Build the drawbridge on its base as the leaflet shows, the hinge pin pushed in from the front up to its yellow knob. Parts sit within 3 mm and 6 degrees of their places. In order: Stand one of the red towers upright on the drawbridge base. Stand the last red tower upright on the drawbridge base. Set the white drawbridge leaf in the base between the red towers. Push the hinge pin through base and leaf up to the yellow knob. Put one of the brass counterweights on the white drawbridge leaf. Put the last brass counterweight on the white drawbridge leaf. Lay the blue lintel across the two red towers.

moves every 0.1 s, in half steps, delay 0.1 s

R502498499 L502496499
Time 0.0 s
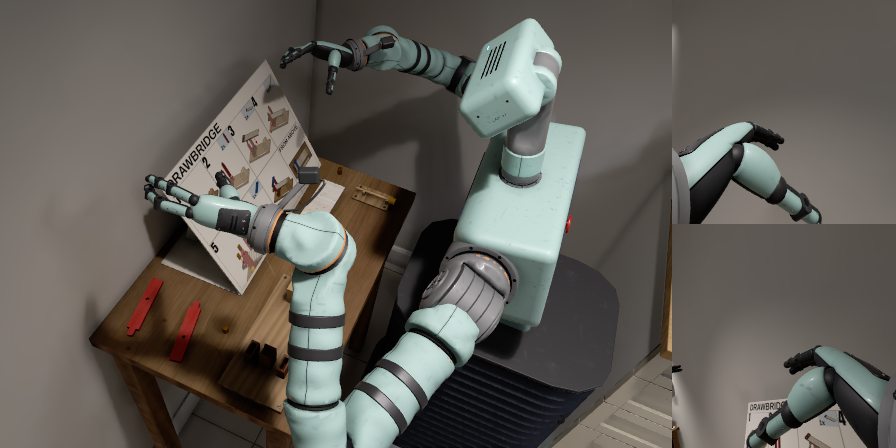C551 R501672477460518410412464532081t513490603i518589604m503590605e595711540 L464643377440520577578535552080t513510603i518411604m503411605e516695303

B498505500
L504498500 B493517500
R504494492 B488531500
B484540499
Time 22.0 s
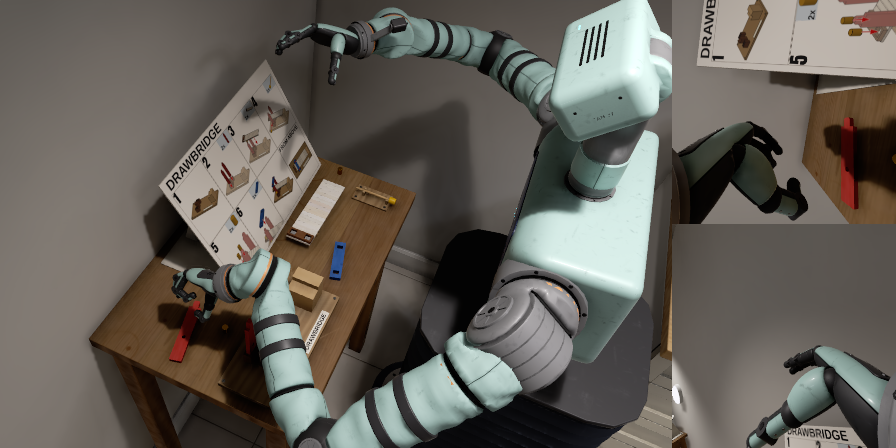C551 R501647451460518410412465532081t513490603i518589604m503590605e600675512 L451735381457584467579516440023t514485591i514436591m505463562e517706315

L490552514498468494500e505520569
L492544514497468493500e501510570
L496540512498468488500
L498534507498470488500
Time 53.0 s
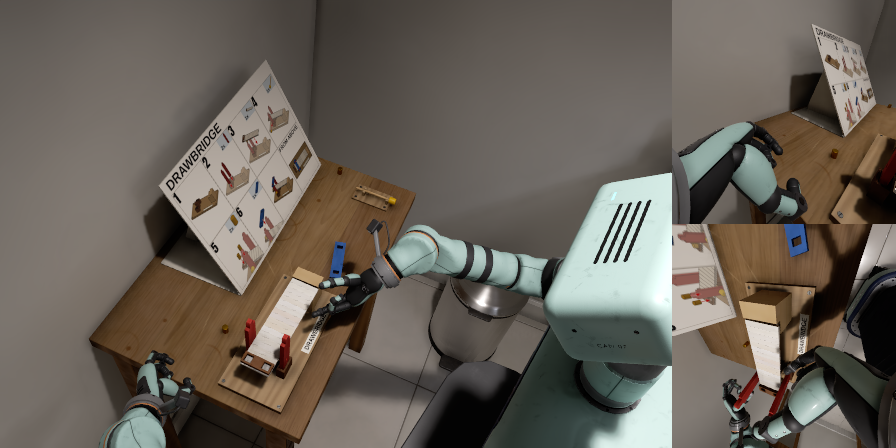C551 R513727385408485463492598481047t513499604i512580605m505537562e628724396 L453744356552567553571501430022t513485591i513437592m505463562e494711261

R509510499472518490500
R506512498472518490500
R506514498471520488500
R506514498471518488500
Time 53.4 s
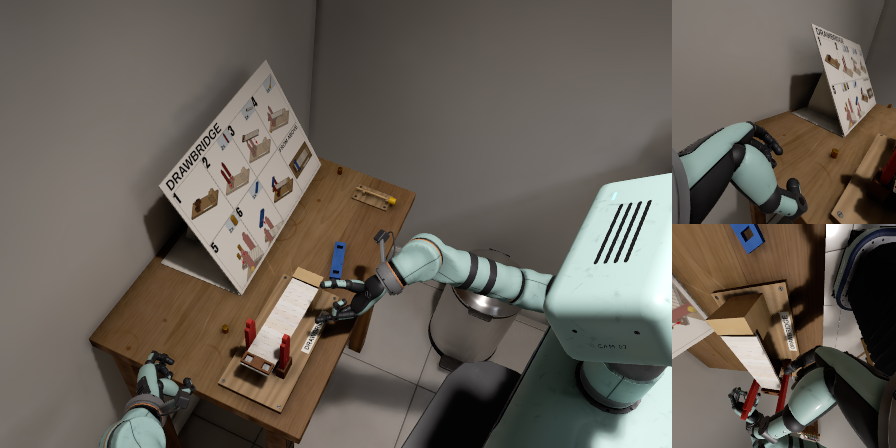C551 R514730386403487480496591460047t513499604i512580605m505537562e629727389 L453744356552567553571501429022t513485591i513437592m505463562e494711261

R506512498472516490500
R504510500478514492500
R503506501487510494500
R503502501493506497500
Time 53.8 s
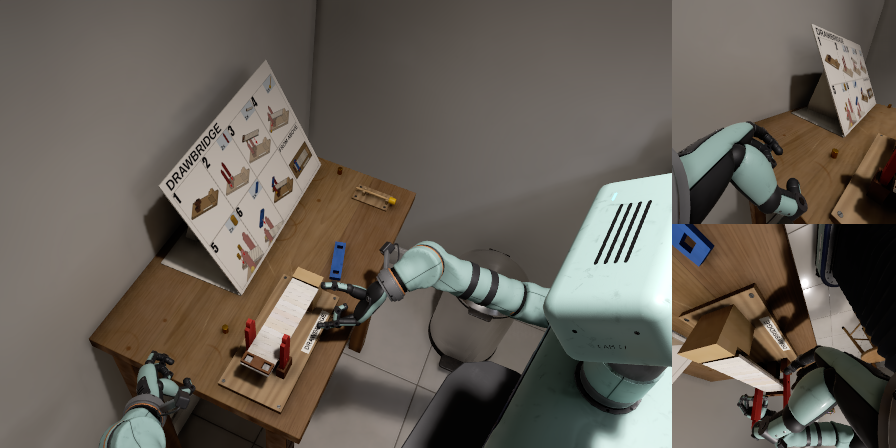C551 R515733386401491493496583445047t513499604i512580605m505537562e629728385 L453744356552567553571501429022t513485591i513437592m505463562e494711261

R502498499497502499500
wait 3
Rt500499500i500501500
Rt500496500i500504500
Rt500493499i500507499
Rt500493499i501507499
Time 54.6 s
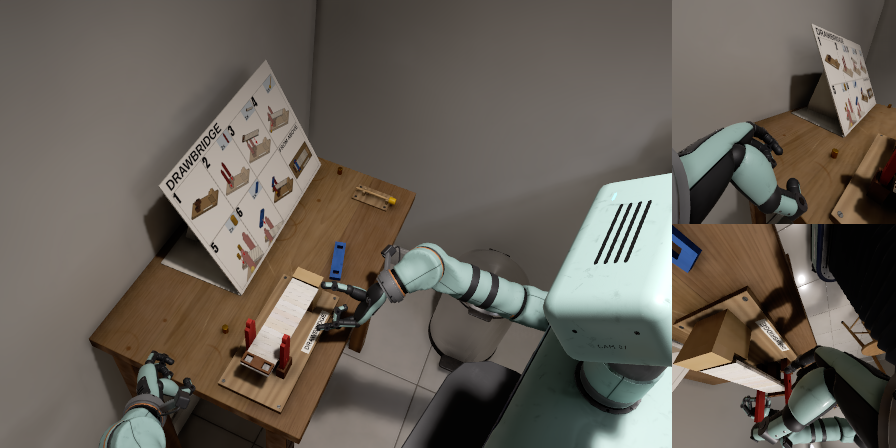C551 R515734386400492496496581442055t513494604i512586605m505537562e629729384 L453744356552567553571501429022t513485591i513437592m505463562e494711261

Rt500495499
hold
hold
Rt500499500
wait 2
R515504512494500506500t500503501i499497501
R529514527488498510500t500508501i499492498
R543522541482498516500t501511498i500488492e531498489
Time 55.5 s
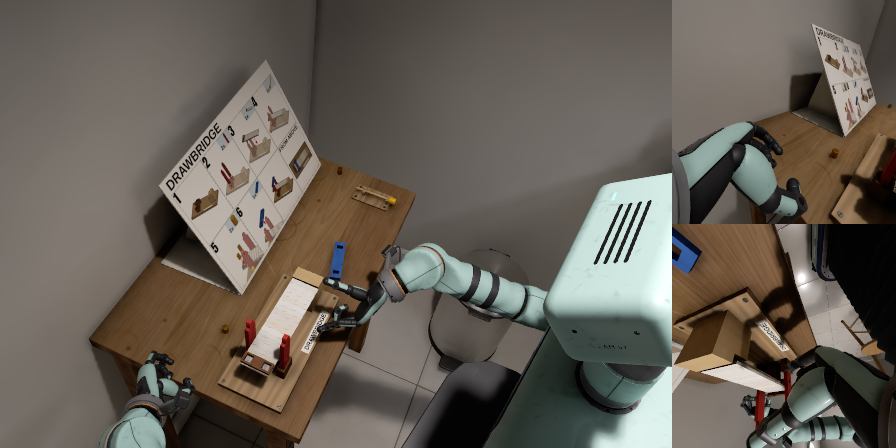C551 R517735388401489496494579440058t513491604i513585605m505537562e632728383 L453744356552567553571501429022t513485591i513437592m505463562e494711261

R555526555475500521500t500512492i500489488e532498484
R561528565471500521500t500511488i500490488e526496493
R563528572470500519500t500510488i501490493e516494502
R561526577469502518500t501511493i501490497
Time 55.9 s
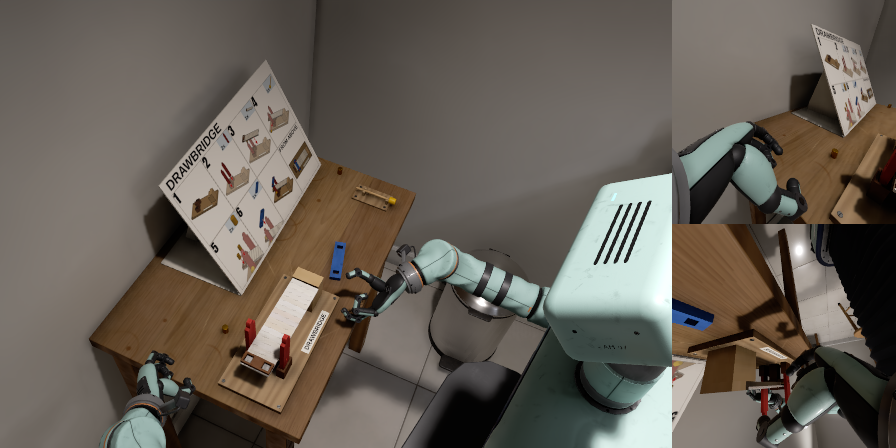C551 R529741401403475498485564425034t513506596i513569593m505537562e638727382 L453744356552567553571501430022t513485591i513437592m505463562e494712261

R560522583468504513500t500507497i500500499
R557516585467506507500i501497499m500500499
R553512587468506502500i500498500m499500500
R549508587468508494500t500503499m500500501
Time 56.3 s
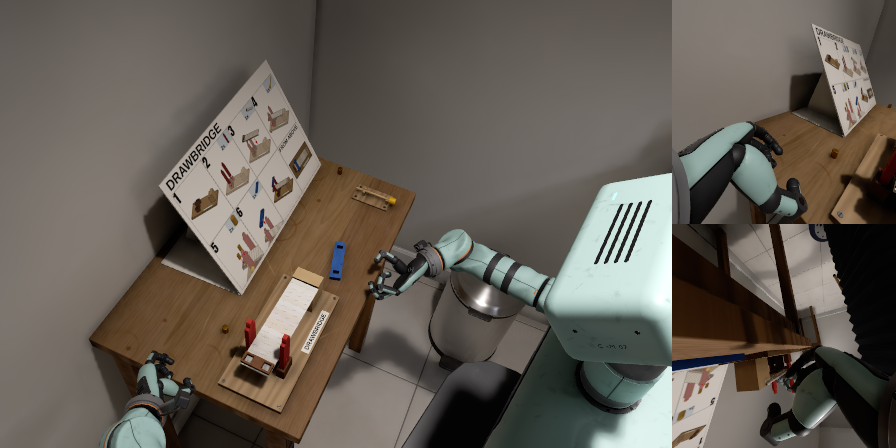C551 R542746420406468509477542412023t513515591i514563591m505537562e639725389 L453744356552567553571501430022t513485591i513437592m505463562e494711261

R543502589467508490500m500500501
R535498587469510484500t500499500i500499500
R529496581470510479500t501502500i501496499m500500498e491480541
R524494578473508477500t500501500i500499500m500500499e490478540
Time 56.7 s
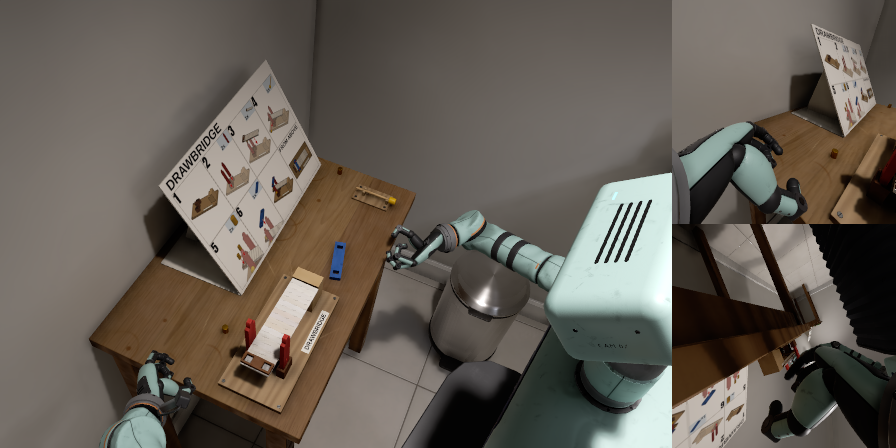C551 R551747441404481522474522406020t513516590i514561591m505537563e637720399 L453744356552567553571501430022t513485591i513437592m505463562e494711261

R518492572477508475500t500503499i500497499
R512492566477510472500t500501500i499502501m500500501
R509492563479510471500
R508494557481508470500
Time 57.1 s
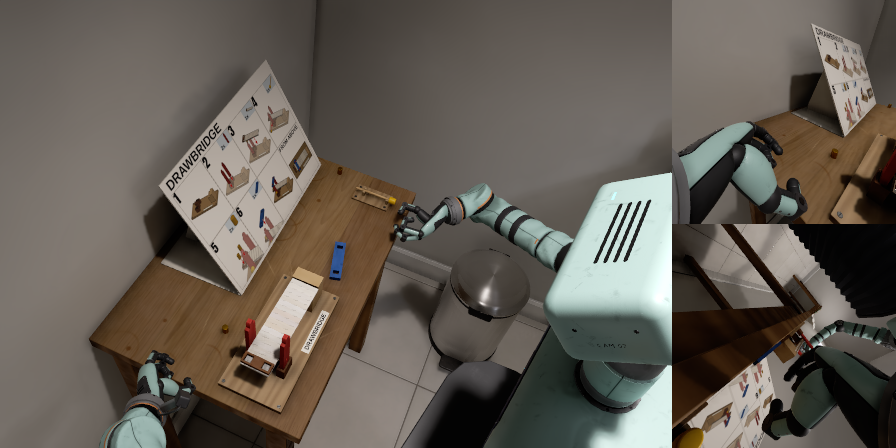C551 R554747457405505529471509405017t514519590i514560591m505537562e635714409 L453744356552567553571501429022t513485591i513437592m505463562e494712261

R504496550482508469500i500501500
R499498546482510469500
R496500538482510469500
R493504530484508468500
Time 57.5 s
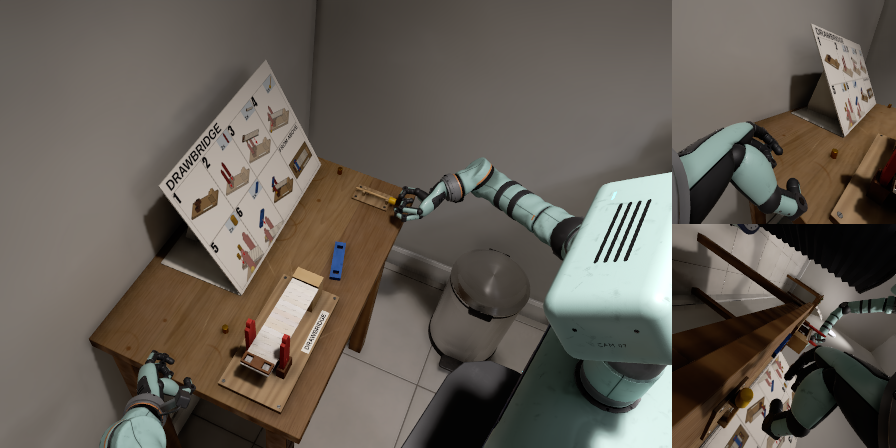C551 R555748469411532533466502406018t514518590i514561592m505537562e632707417 L453744356552567553571501430022t513485591i513437592m505463562e494712261

R494508523486506471500
R493510514489506476500
R494508506494506483500
R498502501496504491500
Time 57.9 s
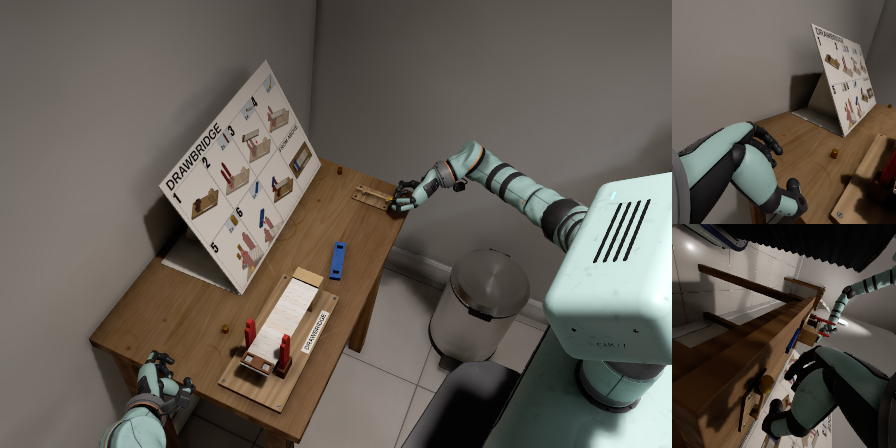C551 R554752474421552533462500408018t514518590i514561592m505537562e627703421 L453744356552567553571501429022t513485591i513437592m505463562e494712261

hold
R501496497
hold
hold
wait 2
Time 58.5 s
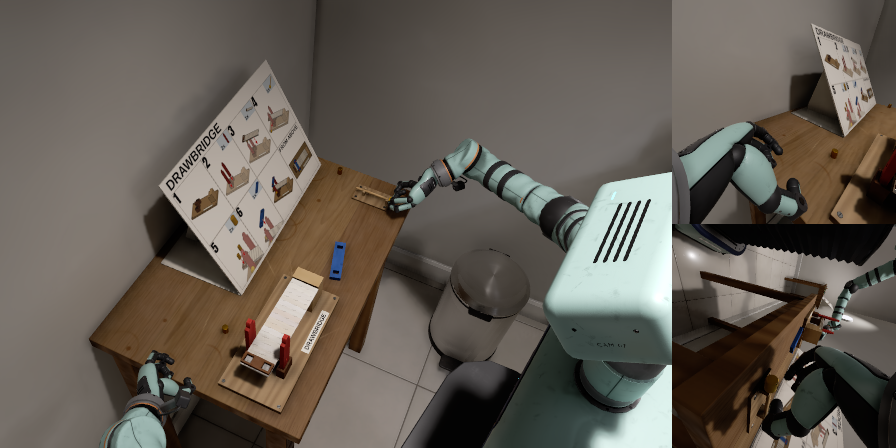C551 R553752474423554533461500408018t514518590i514561592m505537562e627703421 L453744356552567553571501429022t513485591i513437592m505463562e494712261

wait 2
Re500490507
R501496497500498500500e505478516
R501496497e506472520
Re505470518
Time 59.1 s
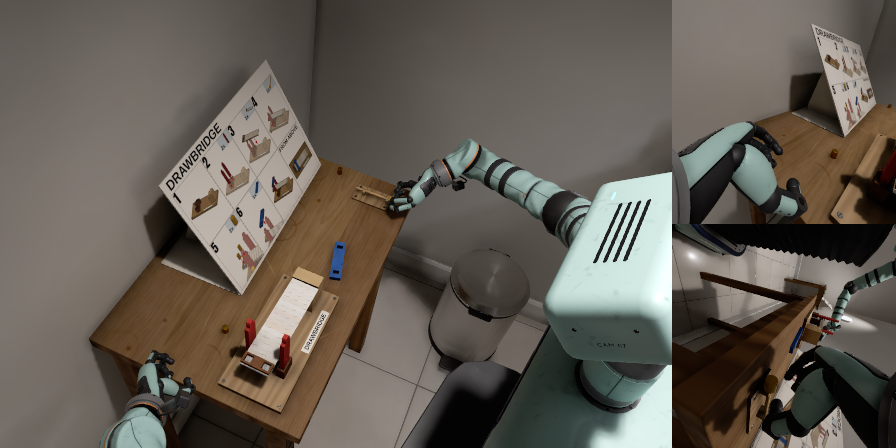C551 R553752474423555532461500408018t514518590i514561592m505537562e629699424 L453744356552567553571501430022t513485591i513437592m505463562e494712261

Re502470518
Re501472516
hold
hold
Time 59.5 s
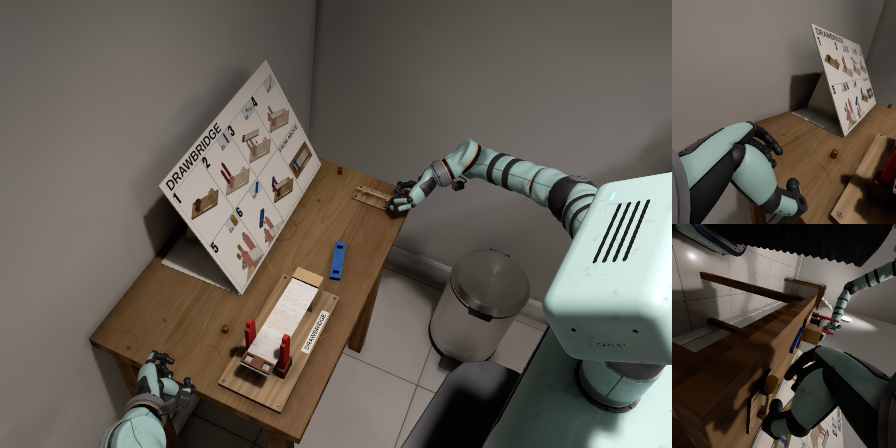C551 R553752474423554532461500408018t514518590i514561592m505537562e629694427 L453744356552567553571501429022t513485591i513437592m505463562e494712261

hold
R501506497
R501516497500502500500
R501514497
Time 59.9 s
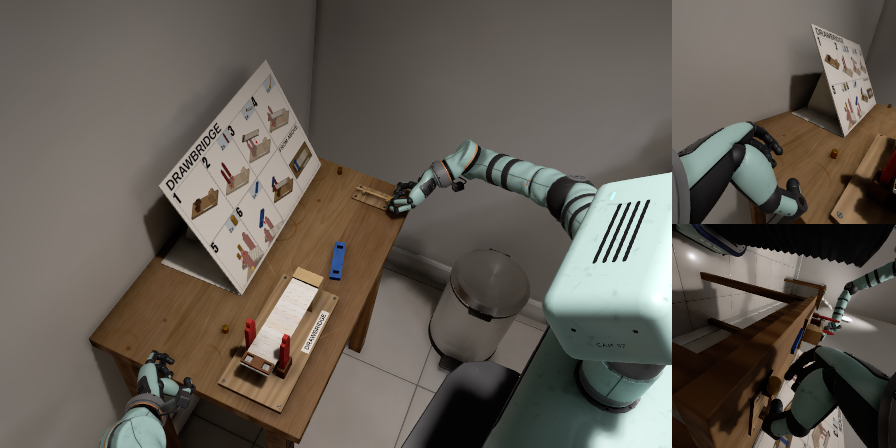C551 R553754474423554533461500408018t514518590i514561592m505537562e628695427 L453744356552567553571501430022t513485591i513437592m505463562e494712261

R501510497
hold
hold
hold
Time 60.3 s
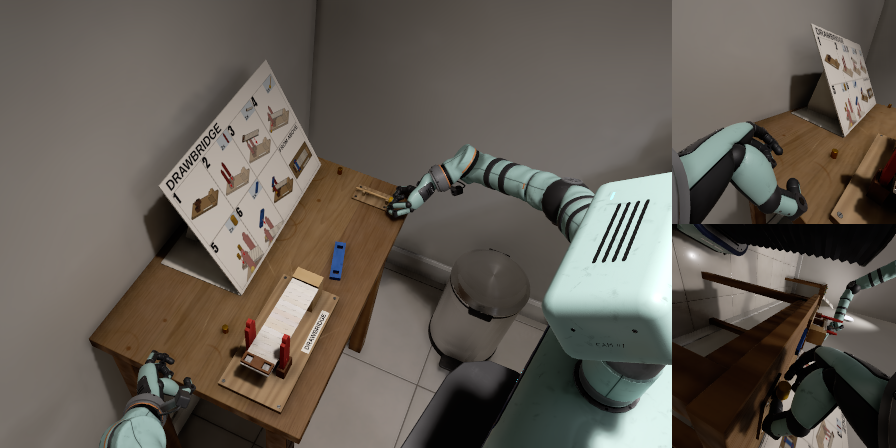C551 R553756474423555533461500408018t514518590i514561592m505537562e627696426 L453744356552567553571501429022t513485591i513437592m505463562e494712261

hold
Rt500503500i500497500
Rt501505500i501495500
Ri501495500
Ri501495500
Ri500495500
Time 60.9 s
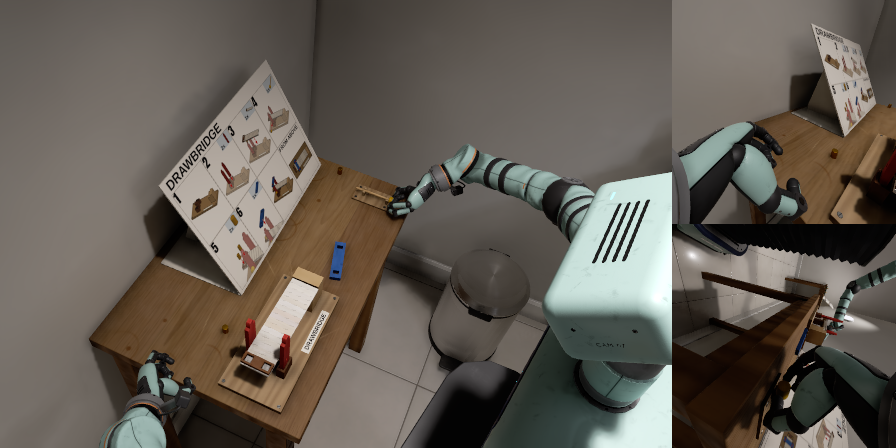C551 R553756474423555533461500408011t514523590i515556592m505537562e627696426 L453744356552567553571501429022t513485591i513437592m505463562e494712261

Rt500501500i500495500
Rt500502500i500495500
Rt500503500i501495500
Rt500504500i500499500
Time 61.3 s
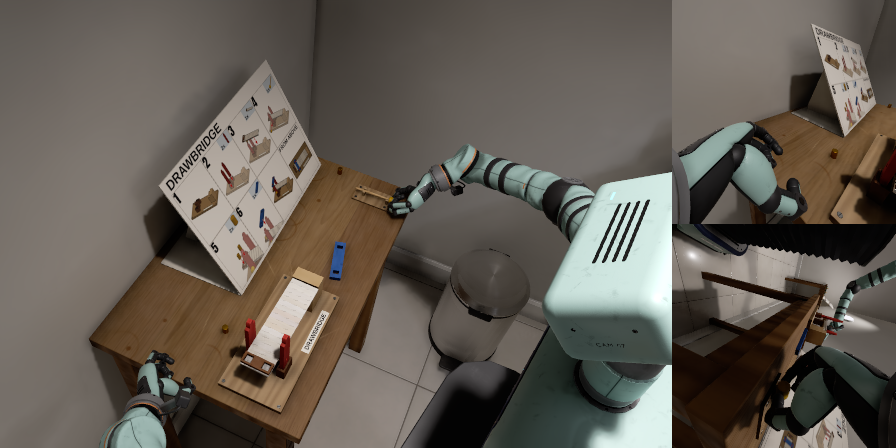C551 R553756474423555533461500408007t515525591i515551592m505537562e627696426 L453744356552567553571501429022t513485591i513437592m505463562e494712261

Rt500502500
Rt500501499i500497498m500500499
Rt500502498i501494497m500500497
Rt500503498
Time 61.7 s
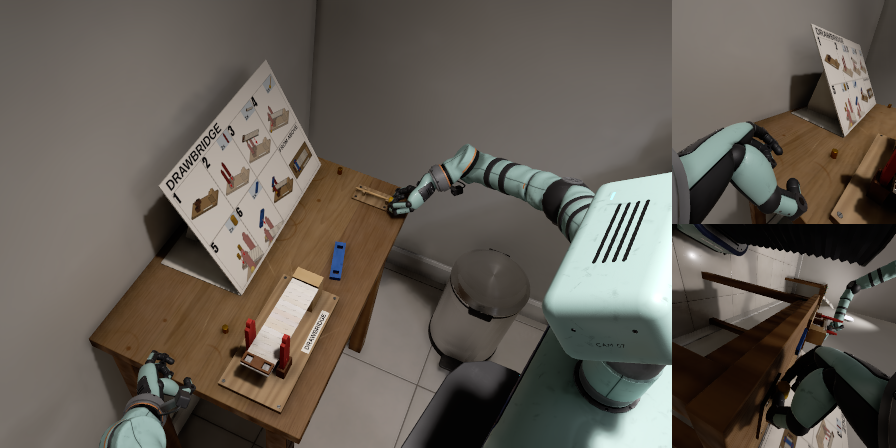C551 R553756474423555533461500408006t514526590i515551592m505537561e627696426 L453744356552567553571501429022t513485591i513437592m505463562e494712261

R501490497t501504498i501494497m500500497
R502482499m500500497
R502474499
R502470496m500500497
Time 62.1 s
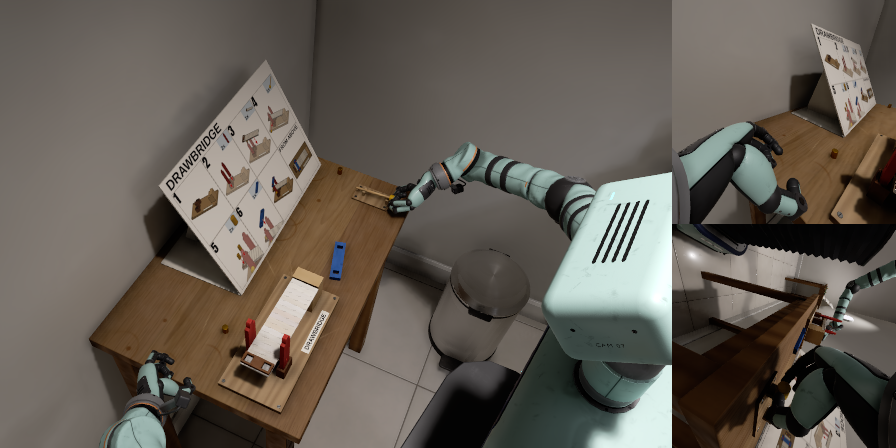C551 R553753474423555533461500408005t515526590i515550592m505537558e629695427 L453744356552567553571501429022t513485591i513437592m505463562e494712261

R502472496
R500478496
R501486497m500500498
hold
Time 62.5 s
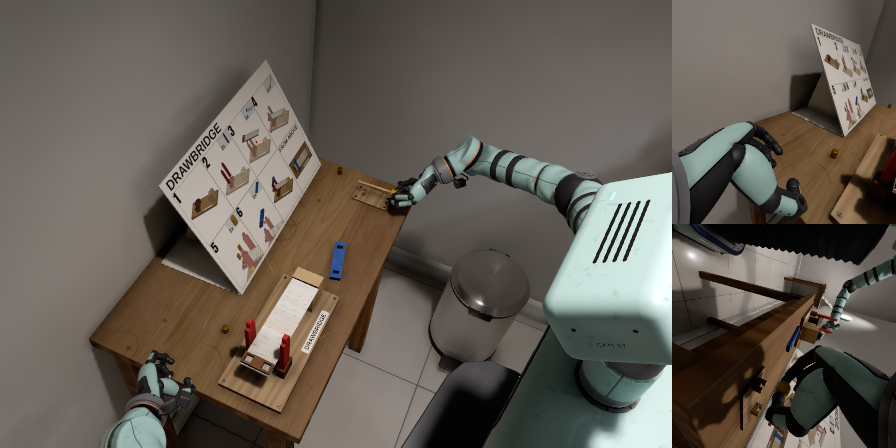C551 R554749474423555533461500408005t515526590i515550592m505537555e632692427 L453744356552567553571501429022t513485591i513437592m505463562e494712261

R501496497
Rt500504499m500501498
hold
hold
R496480483499498503500
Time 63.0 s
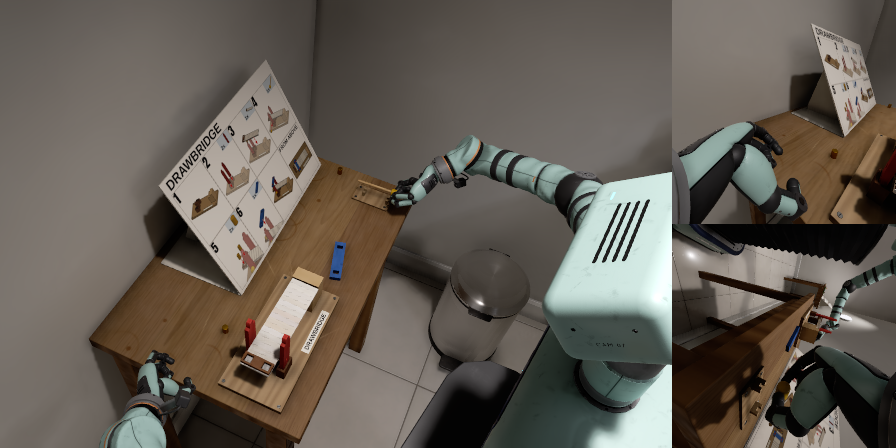C551 R554749474423555533461500408006t515526590i515550592m505538553e632693427 L453744356552567553571501429022t513485591i513437592m505463562e494712261

R492464465500496504500
R487458439499498506500
R483460414497498507500
R478464400498496504500
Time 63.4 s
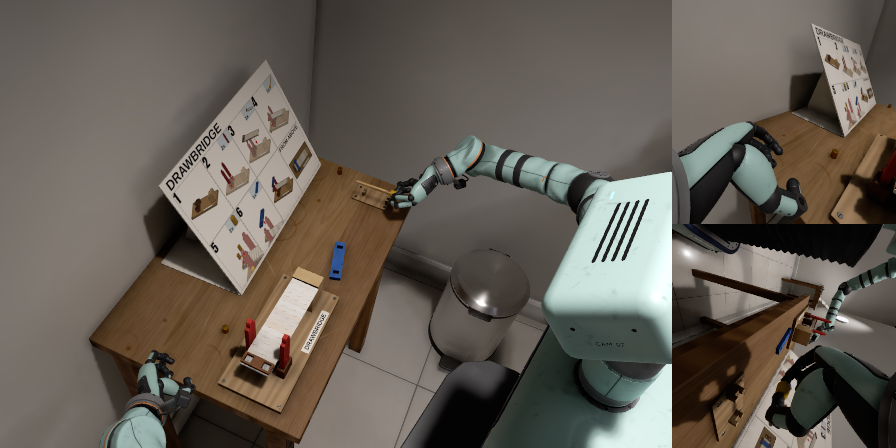C551 R551743464421552532462498408006t515526590i515550592m505538553e643690425 L453744356552567553571501429022t513485591i513437592m505463562e494712261

R476470396498496504500
R475478395496496505500
R475482395496498505500
R475486395496498505500
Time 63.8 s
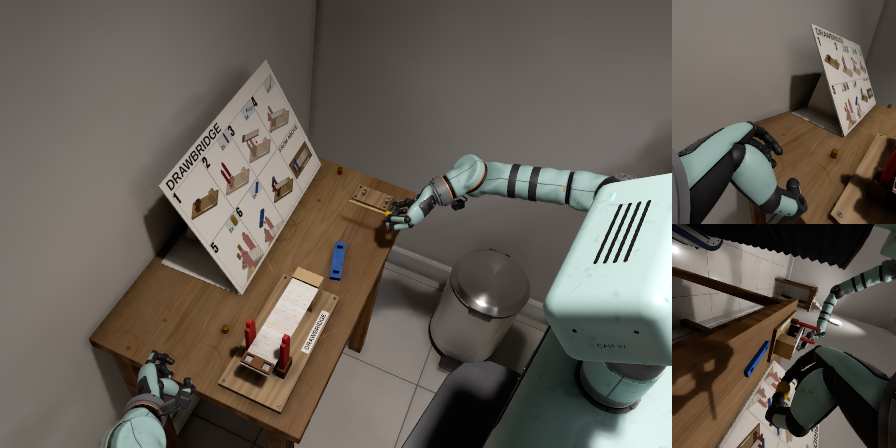C551 R545737441419551529464495407006t515526590i515550592m505538553e650688422 L453744356552567553571501429022t513485591i513437592m505463562e494712261

R475488395
R475492395495498503500
R474494393495498503500
R474498393495498503500
